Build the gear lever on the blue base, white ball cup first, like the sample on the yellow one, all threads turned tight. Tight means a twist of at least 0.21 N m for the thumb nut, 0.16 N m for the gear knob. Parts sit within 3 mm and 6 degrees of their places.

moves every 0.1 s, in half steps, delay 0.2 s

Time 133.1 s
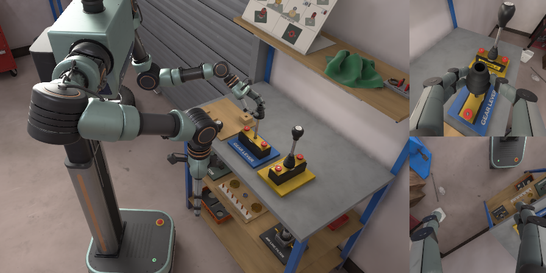C542 R503692407500600500503500600126t500425646i512574647m488574647e437600377 L566729544569559457447501415035t500528645i512479647m488473647e446705572

L497590503
L497584503
L497576503
L497554503
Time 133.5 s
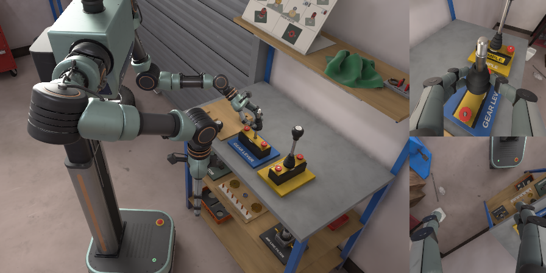C542 R503692407500600500503500600126t500425646i512574647m488574647e437600377 L565747544569559457447500415035t500528645i512479647m488473647e446705572

L497536503
L497520503
hold
hold
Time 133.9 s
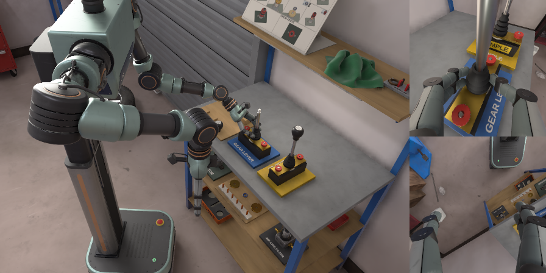C542 R503692407500600500503500600126t500425646i512574647m488574647e437600377 L565760544569559457447500415035t500528645i512479647m488473647e448704571

hold
hold
Lt500494499i500505499m500504499
L499500502t500499500i500500501m500500501
Lt500502500i500498500m500498500
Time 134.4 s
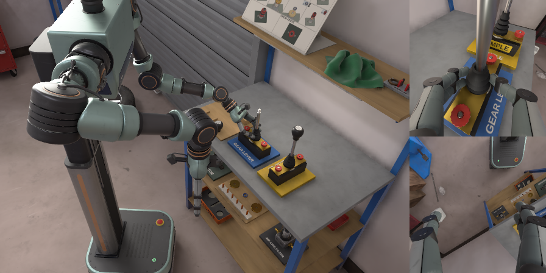C542 R502692407500600500503500600126t500425646i512574647m488574647e437600377 L565760544569559457447501415036t500528646i512478647m488472647e448704571

L499498502t500503500i500497500m500497500
Lt500504500i500496500m500496500
L495494503t500508500i500488500m500492500
L475480515t500509500i500486500m500492500
L453466529500498500500t500506500m500494500
L436468540503494505500
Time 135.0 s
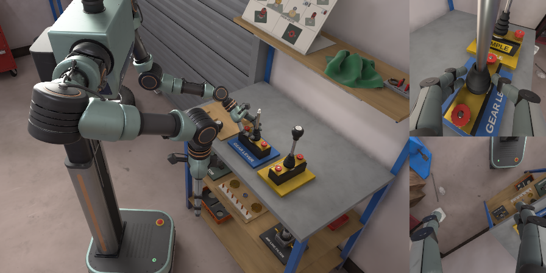C542 R503692407500600500503500600126t500425646i512574647m488574647e437600377 L565760544569559457447500415048t500534646i512471647m488467647e448704571

L432476545507490514500
L436490543514482527500
L448500535518474538500
L456502531519468546500
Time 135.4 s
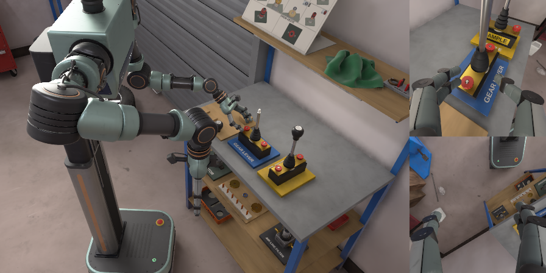C542 R502692407500600500503500600126t500425646i512574647m488574647e436600377 L552754553566565464452501412059t500538646i512462647m488463647e435707576

L459502531516464550500
L461502532515464551500
L461502532512466551500
L458502533509466552500
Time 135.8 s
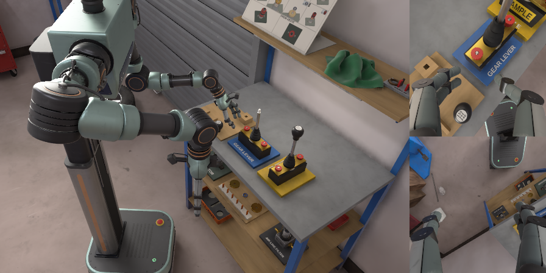C542 R503692407500600500503500600126t500425646i512574647m488574647e437600377 L542756560546588487474500403059t500538646i512462647m488463647e434707572

L455506536507468552500
L453508539502472545500
L454512537499478536500
L463524529499486520500
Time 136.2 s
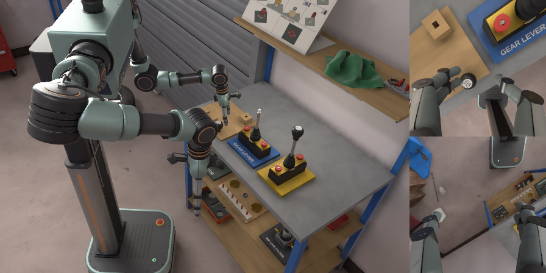C542 R503692407500600500503500600126t500425646i512574647m488574647e437600377 L532757568513599500498500400059t500538646i512462647m488463647e444705570

L476534517499496507500
L487526510
hold
hold
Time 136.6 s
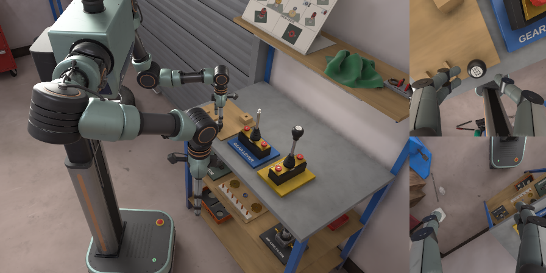C542 R503692407500600500503500600126t500425646i512574647m488574647e436600377 L525763573500600500506500400059t500538646i512462647m488463647e446705575

hold
hold
hold
L496516502
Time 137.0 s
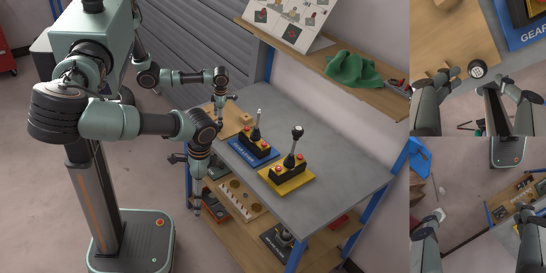C542 R503692407500600500503500600126t500425646i512574647m488574647e437600377 L525763573500600500506500400059t500538646i512462647m488463647e446705575

L496532502
L496538502
L500532503
L500526503
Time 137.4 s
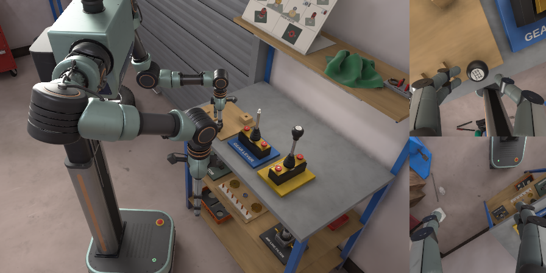C542 R503692407500600500503500600126t500425646i512574647m488574647e437600377 L525768573500600500506500400059t500538646i512462647m488463647e445705575

L497522503
L496512502
hold
hold
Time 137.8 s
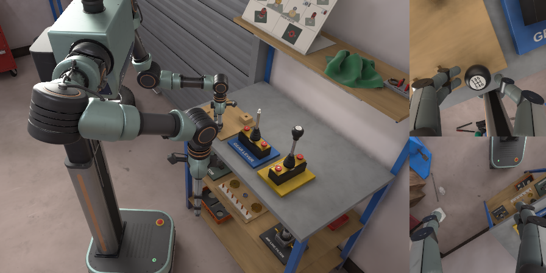C542 R503692407500600500503500600126t500425646i512574647m488574647e437600377 L525773573500600500506500400059t500538646i512462647m488463647e446705575

L499500502
L499500502
Lt500496500i500505500m500504500
Lt500495500m500505500
Lt500495500i500505500m500505500
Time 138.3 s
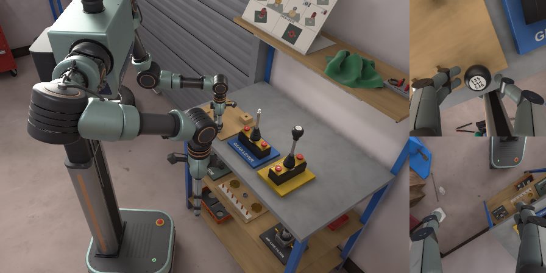C542 R503692407500600500503500600126t500425646i512574647m488574647e437600377 L525774573500600500506500400059t500538646i512462647m488463647e446705575

Lt500495500i500506500m500505500
Lt500495500i500506500m500505500
Lt500495500i500506500m500505500
Lt500495500i500506500m500506500
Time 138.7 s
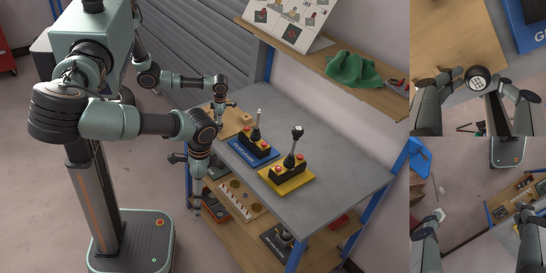C542 R503692407500600500503500600126t500425646i512574647m488574647e437600377 L525774573500600500506500400049t500533646i512467647m488467647e446705575

Lt500499500i500501500m500506500
Li500501499m500506499
Lt500494499i500505499m500503499
Lt500486496i500511497m500508497
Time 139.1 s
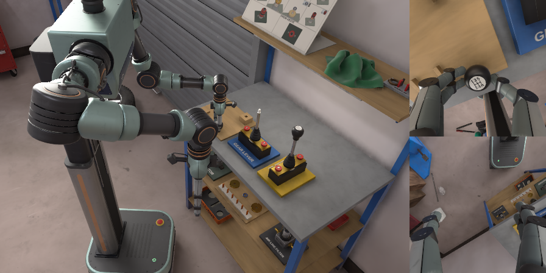C542 R503692407500600500503500600126t500425646i512574647m488574647e437600377 L525773573500600500506500400041t500530646i512471647m488473647e446705575

Lt500483495i500512497m500509497
L499492502i500512497m500510497
L503466503i500513497m500511498
L509434505500498500500t500484495m500511497
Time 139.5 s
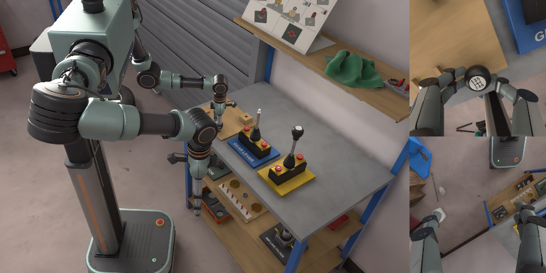C542 R503692407500600500503500600126t500425646i512574647m488574647e437600377 L525774573500600500506500400039t500529645i512472647m488474646e446705575

L528412510500488500500m500512497
L547404512500474500500t500482494i500515496m500513496
L561400501500462500500t500480494i500517496m500515496
L566402482499456502500i500517495
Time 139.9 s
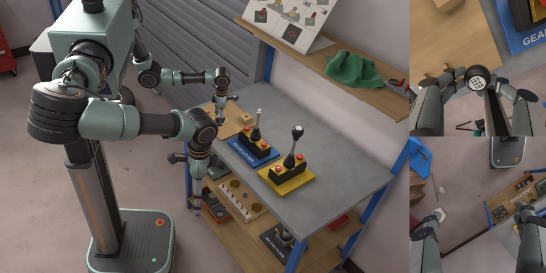C542 R503692407500600500503500600126t500425646i512574647m488574647e437600377 L527765574500600500507500400038t500528645i512472647m488474647e448704576

L567404462499450502500
L566404448500446500500
L565406442501444498500
L563406443500446500500
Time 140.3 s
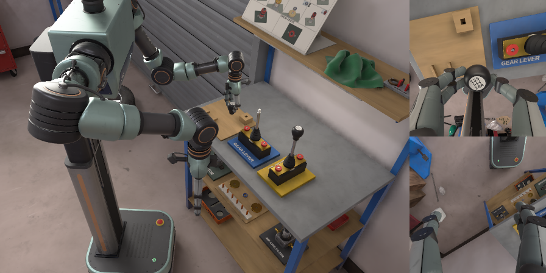C542 R503692407500600500503500600126t500425646i512574647m488574647e437600377 L542742571500600500539500408038t500528645i512473647m488474647e464698573

L564408444500448500500
L563412445500450500500
L555426436498454499500
L539448431498462499500
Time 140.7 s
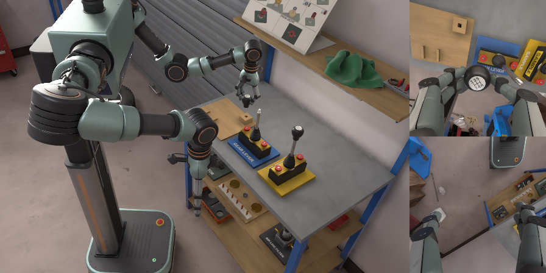C542 R503692407500600500503500600126t500425646i512574647m488574647e436600377 L554725560500600500569500427038t500528645i512473647m488474647e480687563

L520478431500472497500
L503500440501480498500
L494508464500488500500
hold
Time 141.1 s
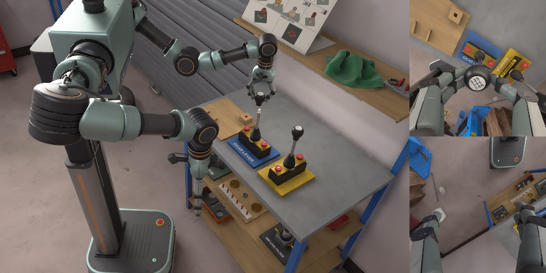C542 R503692407500600500503500600126t500425646i512574647m488574647e436600377 L566711544500600500589500454038t500528645i512473647m488474647e489675554

L496500505498500499500
hold
hold
hold
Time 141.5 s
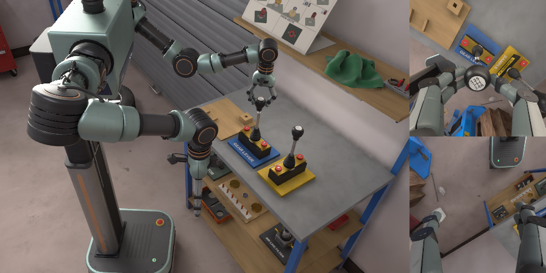C542 R503692407500600500503500600126t500425646i512574647m488574647e436600377 L565712539500600500591500458038t500528645i512473647m488474647e489675551

L497496500
hold
hold
hold
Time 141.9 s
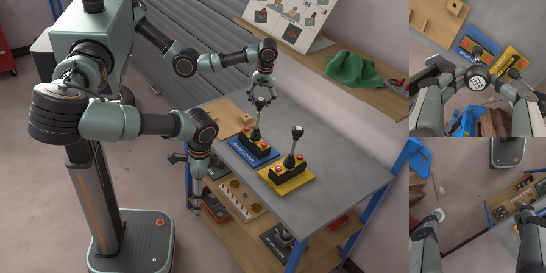C542 R503692407500600500503500600126t500425646i512574647m488574647e436600377 L565713539500600500591500458038t500528645i512473647m488474647e489675551

L501500514
L504504524
L505506522
L501506514
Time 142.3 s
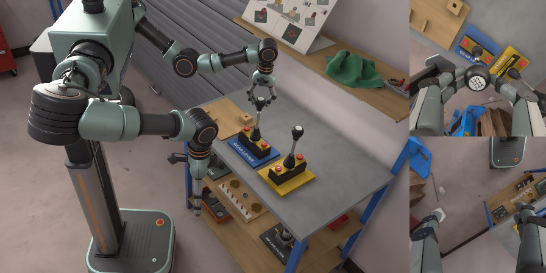C542 R503692407500600500503500600126t500425646i512574647m488574647e436600377 L565713539500600500591500458038t500528645i512473647m488474647e489675551

L499504507500500500500
hold
L497502500
L496506502
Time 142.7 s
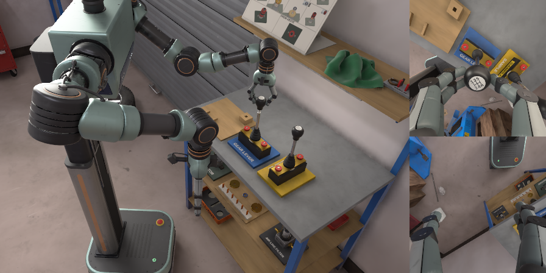C542 R503692407500600500503500600126t500425646i512574647m488574647e436600377 L566714543500600500591500458038t500528645i512473647m488474647e489675554

L496510502
L497510503
L497510503
L497510503500500500500
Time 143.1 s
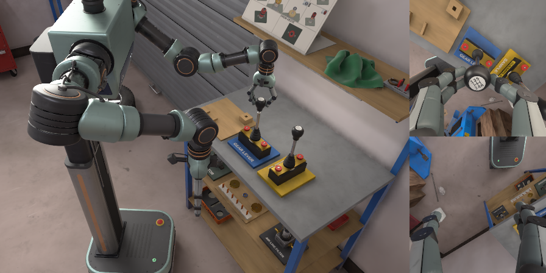C542 R503692407500600500503500600126t500425646i512574647m488574647e436600377 L566716542500600500591500458038t500528645i512473647m488474647e489675554

hold
hold
hold
hold
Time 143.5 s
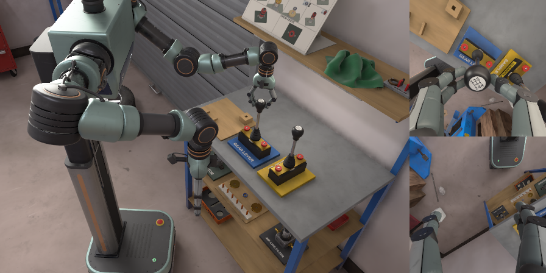C542 R503692407500600500503500600126t500425646i512574647m488574647e436600377 L566718542500600500591500458038t500528645i512473647m488474646e489675554

L497502503500532500500
L496502502500564500500
L496502502500590500500
L496502502500604500500
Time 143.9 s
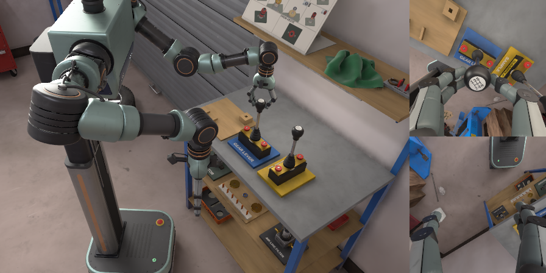C542 R503692407500600500503500600126t500425646i512574647m488574647e436600377 L566718542500600500584500445038t500528645i512473647m488474646e489675554

L496502502500608500500
L496502502500610500500
L495502503500612500500
L495502503499612502500
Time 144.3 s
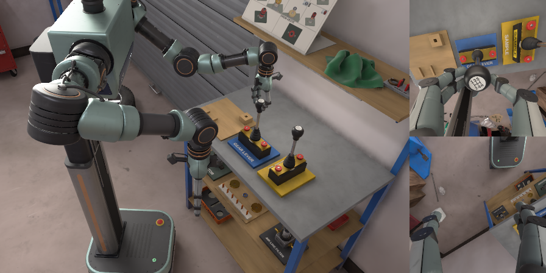C542 R503692407500600500503500600126t500425646i512574647m488574647e436600377 L566718542500600501525501403038t500528645i512473647m488474646e489676554

L495502503499610502500
L496502502500610500500
L496502502500612500500
L495502503500614500500
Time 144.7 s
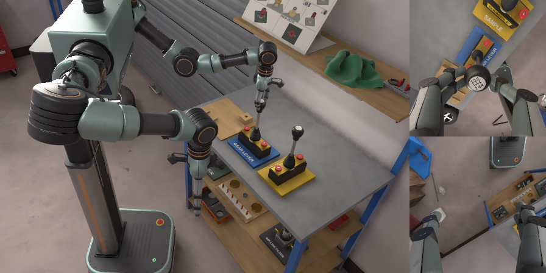C542 R503692407500600500503500600126t500425646i512574647m488574647e436600377 L566718543500600500449500414038t500528645i512473647m488474646e489676554

L495502503500610500500
L496502505500610500500
L497502503500610500500
L497502503502612501500
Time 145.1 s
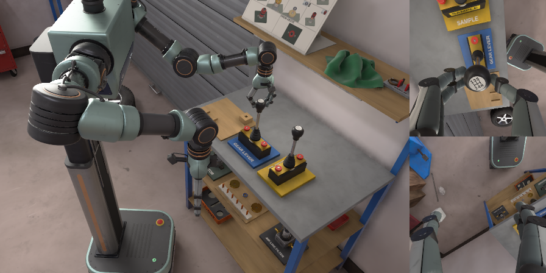C542 R503692407500600500503500600126t500425646i512574647m488574647e436600377 L566718543501600500405501469038t500528645i512473647m488474647e488677554

L497502503502612501500
L497502503499612502500
L497502503499612502500
L497502503500612500500
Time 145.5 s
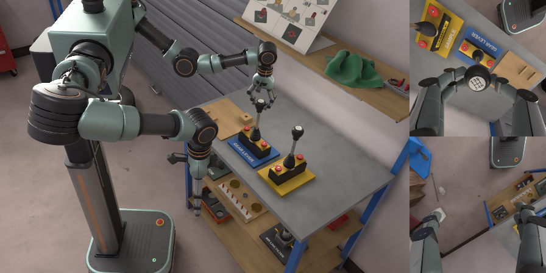C542 R503692407500600500503500600126t500425646i512574647m488574647e436600377 L566718543501600500416500555038t500528645i512473647m488474647e488676554

L497502503500612500500
L496502502500612500500
L497502503500612500500
L497502503500610500500
